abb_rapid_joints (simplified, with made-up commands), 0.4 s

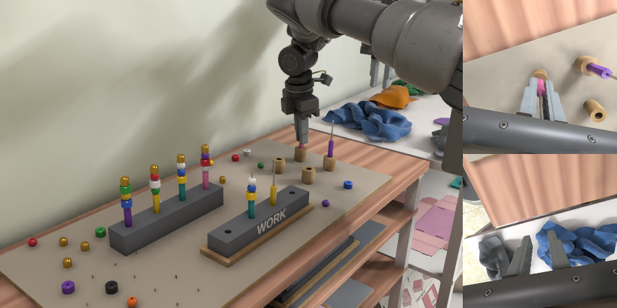R joints 125 44 -125 120 -70 17 -105, 460 -319 187, 0 0 -100, 100 -5 0, 25. L joints 101 -15 -122 65 -54 27 56, 548 -90 75, -3 -13 -99, -86 51 -4, 10. Torso joints 698. Base. Camera -70 906 521, 60 -70 -39, -76 -65 0
T_ROB_R: MoveAbsJ [125.3,43.5,-124.9,119.9,-69.6,16.9,-105.3], v10, fine, tool0;
T_ROB_R: g_MoveTo 24.6;
T_ROB_L: MoveAbsJ [101.3,-14.9,-121.8,65.0,-54.2,26.8,55.5], v10, fine, tool0;
T_ROB_L: g_MoveTo 10.5;
Set_torso [698.2];
Set_base [0.0,0.0,0.0];

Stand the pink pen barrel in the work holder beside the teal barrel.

T_ROB_R: MoveAbsJ [123.6,39.5,-122.6,120.5,-67.5,17.4,-105.0], v100, fine, tool0;
T_ROB_L: MoveAbsJ [105.9,-12.6,-121.3,69.3,-53.8,29.0,57.2], v100, fine, tool0;
T_ROB_L: g_MoveTo 7.7;
